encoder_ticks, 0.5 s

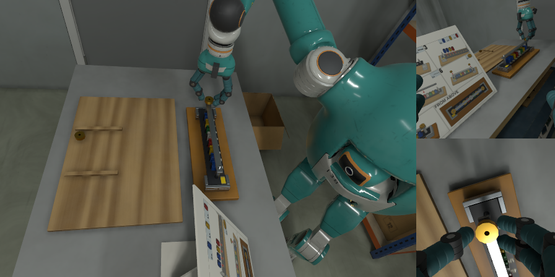R joints 94 140 -63 137 -62 81 75, 274 -421 954, 0 0 -100, -61 80 0, 24, tips 0 -21 145, 12 20 147, -12 20 147. L joints 47 50 22 123 -63 77 -132, 419 159 1069, 15 -97 -20, -96 -9 -28, 126, tips 0 75 145, 12 -74 147, -12 -74 147. Torso joints 380. Base. Camera 709 -100 1439, -52 -35 -78, -69 70 15
3116,3641,1326,3601,1341,2965,2899,24,0,-21,145,12,20,147,-12,20,147,2582,2616,2303,3453,1326,2927,543,126,0,75,145,12,-74,147,-12,-74,147,380,0,0,2048

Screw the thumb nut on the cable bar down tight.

3223,3617,1262,3606,1314,3019,2165,24,0,-20,146,12,20,147,-12,19,147,2584,2617,2304,3453,1327,2927,544,126,0,75,145,12,-74,147,-12,-74,147,379,0,0,2048
